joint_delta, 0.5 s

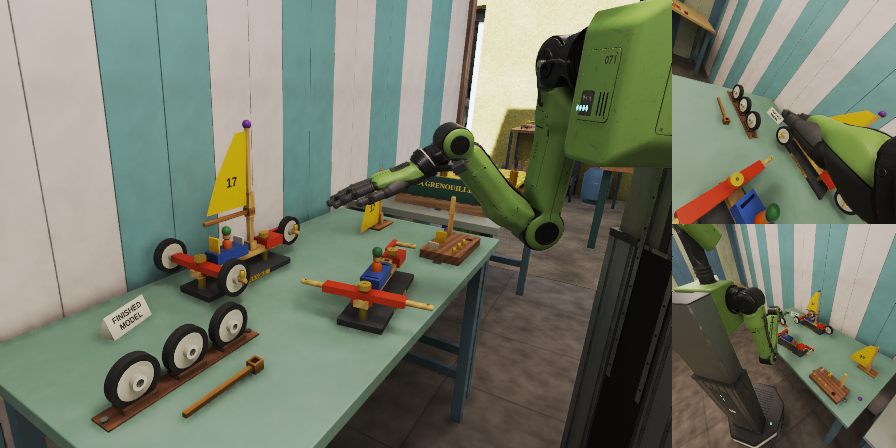R joints -6 5 142 -87 4, 425 -177 219, 21 -4 -98, 98 -3 21, 29, tips 55 104 75, 27 143 97, 4 153 102, -17 145 97. Torso joints 741. Base. Camera 616 677 493, -11 -95 -31, -99 11 3

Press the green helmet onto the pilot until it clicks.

R469523459606526501t501500500i500500500m500500500r500500500 B500500500
